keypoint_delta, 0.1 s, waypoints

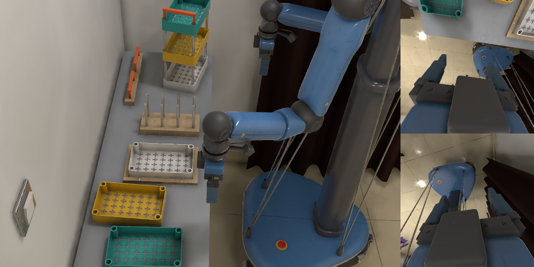R 268 1102 1510, 0 100 0, 7 0 100, 94. L 66 1060 885, 0 100 0, 7 0 100, 94. Base. Camera 1264, 2 70 72, 100 -3 0

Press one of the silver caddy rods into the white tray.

R499500499 L500500500 B570504568
